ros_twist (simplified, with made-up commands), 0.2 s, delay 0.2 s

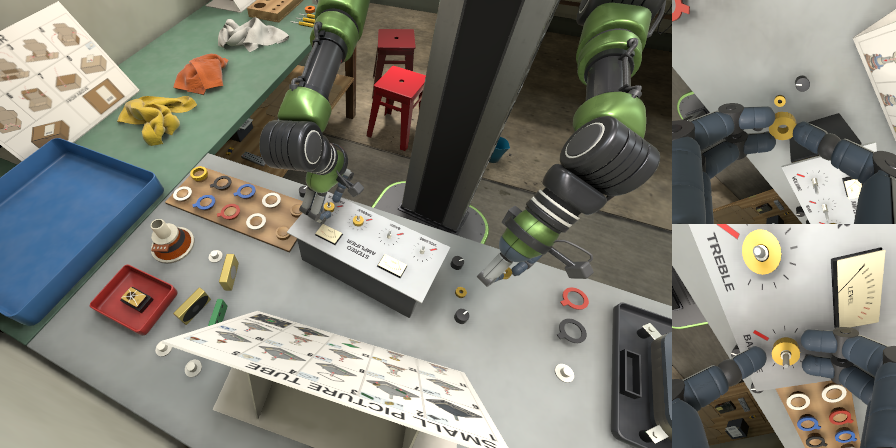R 481 -92 118, 0 0 -100, 99 -10 0, 27, tips 0 -22 130, 12 21 131, -12 21 131. L 479 254 166, 0 0 -100, 91 -42 0, 13, tips 0 16 130, 12 -15 130, -12 -13 131. Base. Camera 852 185 703, -48 -34 -81, -54 84 -4

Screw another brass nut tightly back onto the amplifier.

right_twist: {linear: {x: 0.000, y: 0.001, z: -0.002}, angular: {x: 0.00, y: 0.00, z: -0.02}}
right_gripper: {position: 0.017}
right_thumb: {thumb_x: 0.000, thumb_y: 0.028, thumb_z: 0.003}
right_index: {index_x: 0.000, index_y: -0.024, index_z: 0.000}
right_middle: {middle_x: 0.000, middle_y: -0.026, middle_z: 0.001}
left_twist: {linear: {x: 0.000, y: 0.000, z: 0.000}, angular: {x: 0.00, y: 0.00, z: 0.00}}
left_gripper: {position: 0.000}
left_thumb: {thumb_x: 0.000, thumb_y: 0.000, thumb_z: 0.000}
left_index: {index_x: 0.000, index_y: 0.000, index_z: 0.005}
left_middle: {middle_x: 0.000, middle_y: 0.000, middle_z: 0.000}
cmd_vel: {linear: {x: 0.000, y: 0.000}, angular: {z: 0.00}}
